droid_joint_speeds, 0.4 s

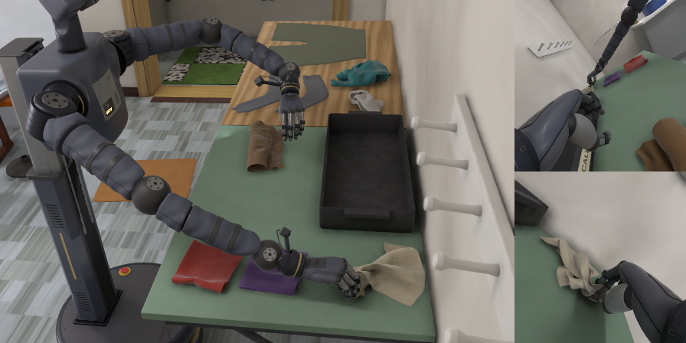R joints 62 24 -80 20 34 5 47, 816 -367 21, 53 0 -85, 85 0 53, 0, tips 16 47 121, 25 57 125, 4 57 124, -12 53 122, -27 55 109. L joints 88 43 -113 65 -13 55 86, 607 181 133, 2 -38 -93, -16 91 -37, 34, tips 15 -23 125, 21 -72 126, 4 -72 126, -13 -72 122, -27 -74 109. Torso joints 704. Base. Camera 801 -1345 1019, -16 82 -55, 99 15 -6

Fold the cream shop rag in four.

[-0.15, 0.40, 0.66, 0.98, -0.17, -0.65, -0.29, 1.00, -0.001, 0.003, 0.001, 0.000, 0.000, 0.000, 0.000, 0.000, 0.000, 0.000, 0.000, 0.000, 0.000, 0.000, 0.000, -0.01, 0.00, 0.00, -0.01, 0.00, 0.01, -0.01, 0.64, 0.000, 0.000, 0.000, 0.000, 0.000, 0.000, 0.000, 0.000, 0.000, 0.000, 0.000, 0.000, 0.000, 0.000, 0.000, 0.001, 0.000, 0.000, 0.000]
